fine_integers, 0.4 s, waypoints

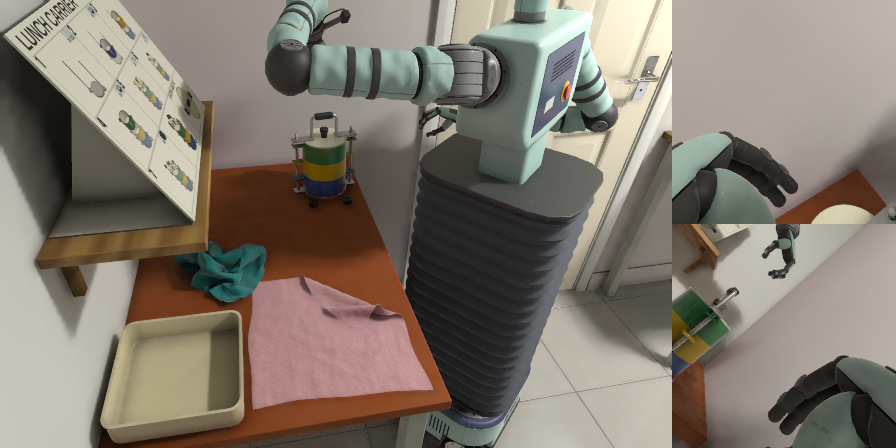R 302 -173 119, 59 41 -70, 58 39 72, 22, tips 13 22 105, 18 56 106, 4 56 105. L 448 142 347, -25 -12 -96, -82 55 14, 30, tips 13 -18 104, 18 -60 105, 3 -60 105. Base. Camera -336 1055 753, 51 -63 -59, -77 -63 1
30244,-17319,11932,12162,23028,9799,2164,1264,2194,10464,1761,5616,10552,361,5619,10527,44841,14162,34670,13641,-25142,-164,2964,1301,-1789,10426,1816,-6026,10522,310,-5999,10495,0,0,0

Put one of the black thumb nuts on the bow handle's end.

30215,-17321,11981,12164,23021,9813,2147,1249,2205,10463,1676,5617,10487,362,5593,10478,42673,19073,34658,15287,-24659,-116,3708,1301,-1492,10426,1816,-6413,10522,310,-6386,10494,-1,0,0
